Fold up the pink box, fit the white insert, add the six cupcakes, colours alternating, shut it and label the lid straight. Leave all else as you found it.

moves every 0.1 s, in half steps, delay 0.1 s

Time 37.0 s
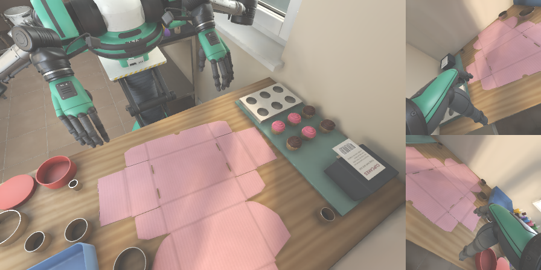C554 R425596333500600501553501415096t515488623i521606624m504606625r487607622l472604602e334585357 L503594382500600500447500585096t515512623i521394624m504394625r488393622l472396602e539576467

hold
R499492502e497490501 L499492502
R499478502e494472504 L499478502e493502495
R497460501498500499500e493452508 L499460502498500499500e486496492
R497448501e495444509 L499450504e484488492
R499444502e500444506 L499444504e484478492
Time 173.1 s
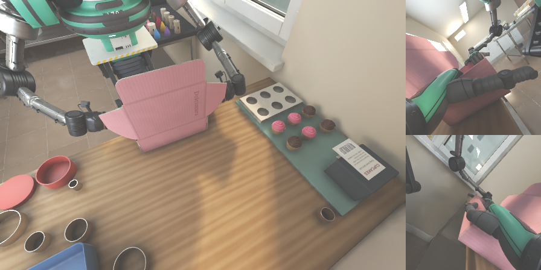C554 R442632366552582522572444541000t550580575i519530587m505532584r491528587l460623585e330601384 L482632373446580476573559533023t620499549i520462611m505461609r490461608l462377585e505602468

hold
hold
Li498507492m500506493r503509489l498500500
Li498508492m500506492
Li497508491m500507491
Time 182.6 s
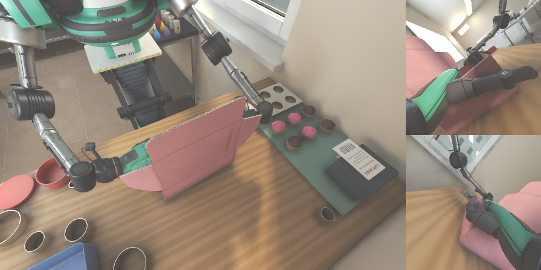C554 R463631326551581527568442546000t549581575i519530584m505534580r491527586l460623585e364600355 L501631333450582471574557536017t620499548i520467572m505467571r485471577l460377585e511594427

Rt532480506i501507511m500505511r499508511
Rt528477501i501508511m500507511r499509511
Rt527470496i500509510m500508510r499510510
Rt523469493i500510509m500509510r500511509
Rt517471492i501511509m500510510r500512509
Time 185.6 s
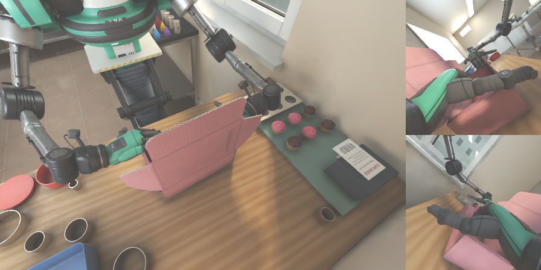C554 R460613326551582527568443546048t612517571i521580625m504580625r487581622l460623585e359597353 L503614336449581471573558536054t620499548i521437615m504424622r488420621l460377585e514593431

R454448479500516509500e446474490 L530448537508486493500i500497503m500496503r500499500
R449462472498524515500 L533462544510478490500i500496503e531492568
R446472470497528517500 L534472546513472489500i500496503e530490577
R446476470497530517500 L533480548514472487500i500496502e527486575
R447480468498530520500 L532484545514472487500i500496502
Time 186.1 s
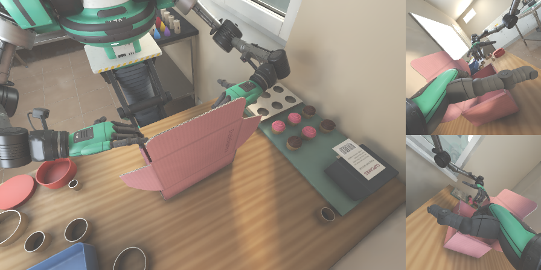C554 R446602319545588516582452532048t612517571i521580625m504580625r487581622l460623585e345590351 L511603347461588471569548554059t620499548i521430620m504420625r487419621l460377585e522591446

R448480466498530520500 L531482543514472487500i500496502
R448480466496532519500 L531482543514470487500i500497502
R448480466496530519500 L533482544514470487500i500497502
R448478466496530519500 L533482544514472487500i500496502
R450480470496528519500 L530484540512474486500i500496502
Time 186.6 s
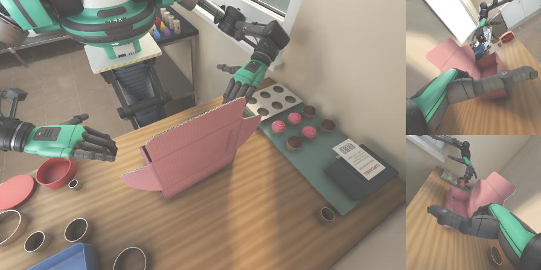C554 R432597310532595504594468508048t612517571i521580625m504580625r487581622l460623585e331581352 L521599358480595475556533576062t620499548i521424624m504420625r487419621l460377585e527585463

R470488481498518512500 L518490526508482491500i500496501
L506496510504494497500i500498501
hold
R501500498
hold
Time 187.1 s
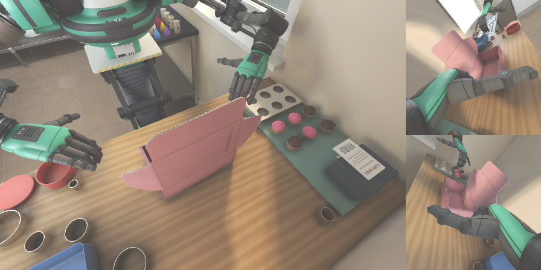C554 R427595306525597499597475498048t612517571i521580625m504580625r487581622l460623585e326576352 L524598363487597478550526583065t620499548i521420625m504420625r487419621l460377585e529580471

hold
L499498502
L499498502
L501498503
hold
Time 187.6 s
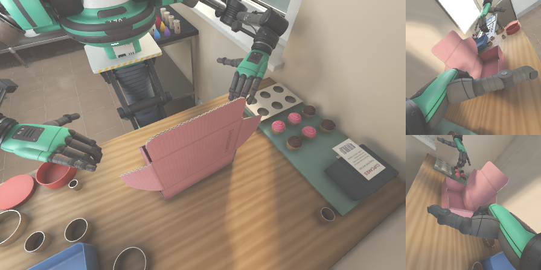C554 R427595306525597499597475498048t612517571i521580625m504580625r487581622l460623585e327576352 L524597363486597478550526583065t620499548i521420626m504420625r487419621l460377585e529580471

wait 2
Lt499501504i500498500
Lt486510528i501492501m500496501r500506499l500501501
Lt462517551i501487501m501487501r501526488l502518513
Lt433515559i502480499m502480501r502537468l511560515
Lt411502544i502483497m502480499r502530453l517579484
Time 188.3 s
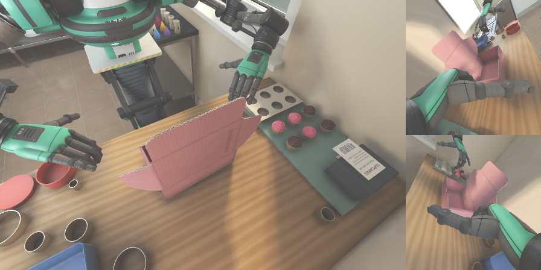C554 R427595306525597499597475498048t612517571i521580625m504580625r487581622l460623585e327576352 L524597363486597478550526583082t604510579i522412627m504414626r488430618l461382590e529580471

Lt434496522i501490498m501487499r502514464l513557462
Li501496499l507520464
Lr500501493
Lr500500495l502501494
R499494497500508500500t481489525i500495500m500495500r500495500l510483516 L515504511503488499500t499494502i500509501m500505500r500499496
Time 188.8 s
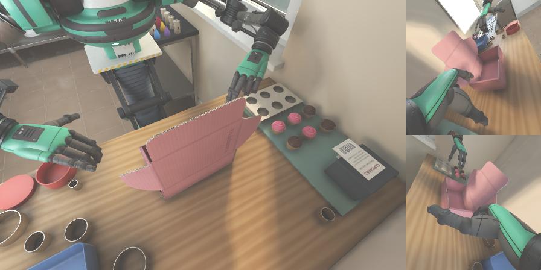C554 R427595306525597499597475498048t612517571i521580625m504580625r487581622l460623585e327576352 L524597363486597478550526583096t516513623i524394624m506394625r490461570l478460563e529580471

R501486489501522503500t453485544l512474521 L542514531507470499500t500489501i500515501m500511500
R503478486501530507500t425491546i500495500m500495500r500495500l510477517 L565522548512456500500t500489501i500514501m500512500l500500499
R504474484502532508500t424503527i500498500 L572526552512452500500t500489500i500512500m500512500
R503474483502534508500t450505509l501494503 L570526551513450498500t500489500i500512500m500512500
R502476480501534507500l501494503 L569528548514450499500t500488500i500511500m500512500
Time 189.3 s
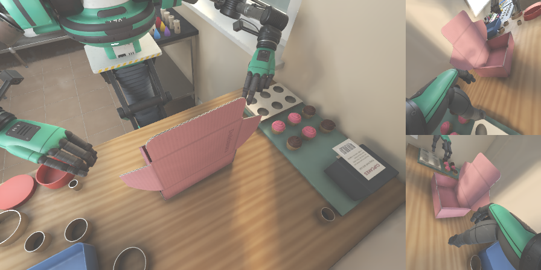C554 R427591303521598496596479480056t537504624i521574625m504574625r487575622l472596606e326573351 L536602372492598482525520595075t515500624i524412626m506407625r490460566l479461560e529574482

R502474480501534507500t494504499l500491502 L569526548514452499500t500489500i500505500m500511500
R504474481501534507500t499510500l500488501 L571526549514452499500t500497500i500503500m500505500
R503480486501526507500t500504500i500498500m500499500l500489500 L573526550513452498500t500497500m500504500
Rt501515499i500492499m500496499 L571526549512452500500t500497500e490500517
Rt500504500i500501500m500501500l500500499 L564528545512454500500t500501500m500501500
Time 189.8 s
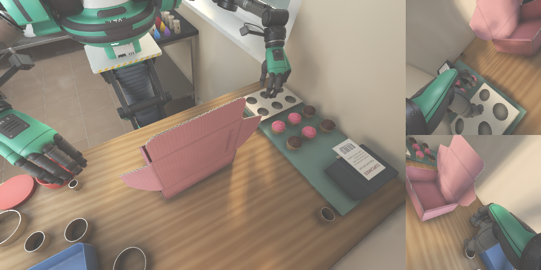C554 R427585299513599493587485453045t515514624i521574625m504574625r487575622l472580609e329571348 L555609385499600491482508598051t515488625i524422626m506421626r490460566l479461560e525571492

R500500500500500500500t500505500i501500500m500501500l500499500 L553530537513456498500t500494499i500504499m500504499r500500499l500500499
Rt499498501i500504501m500502501 L535526524510466499500t500498500i500500499m501500500r500501500l501500500
Rt500499500m500501500 L516514512t500494500i500502500m500502500r500500499l500500499
Rt500499500 Lt500501500i500498500m500498500r500500501l500500501
Lm500499500
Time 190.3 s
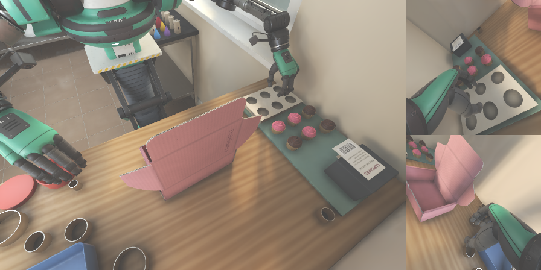C554 R427585299512599493587486452040t515519625i521574626m504574625r487575622l472577609e330571347 L567616393500600499452500588044t515483624i524424625m506424625r490460566l479461559e524571493

Li500498500
L499512502500498500500
L502536505500496500500l500500499
L502552508500496500500
L501552507500496500500
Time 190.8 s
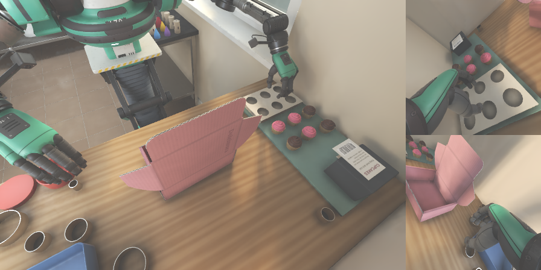C554 R427585299512599493587486452040t515519624i521574626m504574625r487575622l472577609e330571347 L567619394500600500451500587046t515484624i524423625m506423625r490460566l479461560e524572494

L500546504
L501538503
L500526500
L500512500
hold
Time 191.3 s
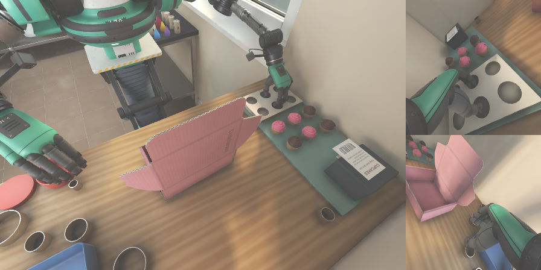C554 R427585299512599493587486452040t515519624i521574626m504574625r487575622l472577609e330571347 L567630395500600500449500586046t515484624i524423625m506423625r490460566l478461559e522575494

hold
L500500500
Lt500495500i500504500m500505500
hold
Li500504500m500505500
Lt500496500i500504500m500505500
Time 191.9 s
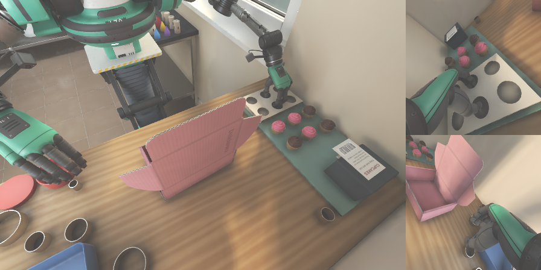C554 R427585299512599493587486452040t515519624i521574626m504574625r487575622l472577609e330571347 L567630394500600500449500586039t515481624i524426625m506427625r490460566l478461559e522576493

Lt500496500i500504500m500505500
Lt500496500i500504500m500500499
Lt500496500i500504500m500498500
Lt500496500i500504500
Lt500495500i500504500
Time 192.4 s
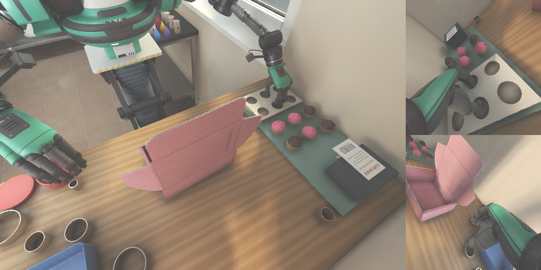C554 R427585299512599493587486452040t515519624i521574626m504574625r487575622l472577609e330571347 L567630394500600500449500586031t515477624i524432625m506428625r490460566l478461559e522575493

Lt500495500i500504500
Lt500495500i500499500
Lt500495500
Lt500495500
Lt500495500
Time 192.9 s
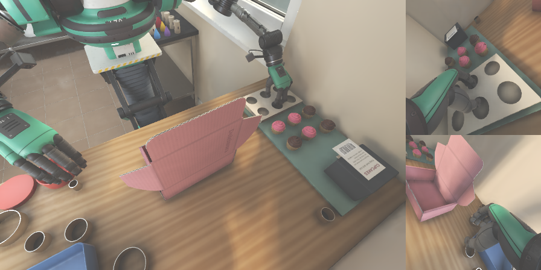C554 R427585299512599493587486452040t515519624i521574626m504574625r487575622l472577609e330571347 L567630394500600500449500586026t515471625i524433625m506428626r490460566l478461559e522575493

Lt500494500
Lt500496499i500502500m500503499r500500499
Lt500493497i499504499m500505498r500500497l501500498
Lt501492497i499505499m500506498
Lt501492498i499505499r500500497l501499497
Lr500500497
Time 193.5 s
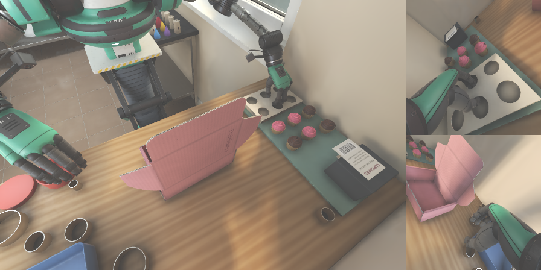C554 R427585299512599493587486452040t515519624i521574626m504574625r487575622l472577609e330572347 L567630394500600500449500586021t515468624i524433625m507430625r490460564l479461557e522575493

Lr500500497l500500498
Lr500500497l500500498
hold
Lr500499497l500499498
hold
Lr500499498l500499498
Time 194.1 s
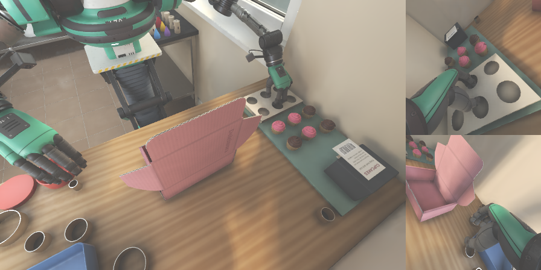C554 R427585299512599493587486452040t515519624i521574626m504574625r487575622l472577609e330571347 L567630394500600500449500586021t515468624i523434625m507430625r490460559l479459553e522575493

hold
Lr499499498l500499498
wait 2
L501470498m499503500r500498499
L501440498
L495436497
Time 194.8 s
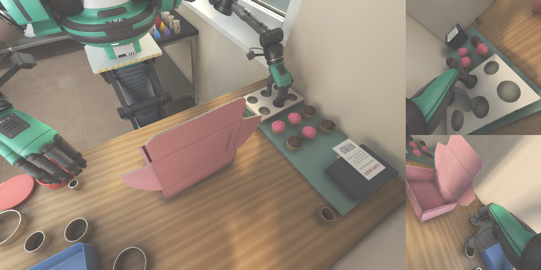C554 R428585299512599493587486452040t515519624i521574626m504574625r487575622l472577609e330572347 L567626394500600500449500586021t515467624i523434625m506430625r490457556l478458551e522575494

L486452492
L464458471
L439458450499498502500
L421462437
L415470432
